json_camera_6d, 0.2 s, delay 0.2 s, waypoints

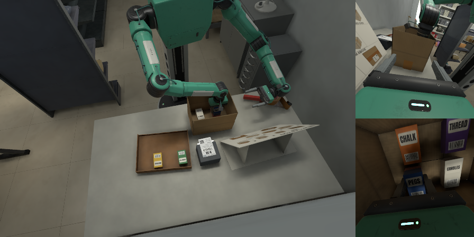R 259 -54 1184, 7 54 84, -98 18 -4, 45. L 459 -124 1108, -96 26 1, -23 -86 46, 100. Base. Camera 1066, -7 -51 -86
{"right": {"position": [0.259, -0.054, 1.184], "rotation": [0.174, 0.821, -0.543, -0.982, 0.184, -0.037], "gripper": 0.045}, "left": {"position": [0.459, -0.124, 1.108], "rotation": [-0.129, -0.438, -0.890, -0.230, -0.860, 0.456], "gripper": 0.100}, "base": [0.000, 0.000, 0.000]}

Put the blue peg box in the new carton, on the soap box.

{"right": {"position": [0.257, -0.053, 1.184], "rotation": [0.174, 0.821, -0.544, -0.982, 0.183, -0.038], "gripper": 0.041}, "left": {"position": [0.459, -0.124, 1.107], "rotation": [-0.132, -0.437, -0.890, -0.231, -0.859, 0.456], "gripper": 0.100}, "base": [0.000, 0.000, 0.001]}
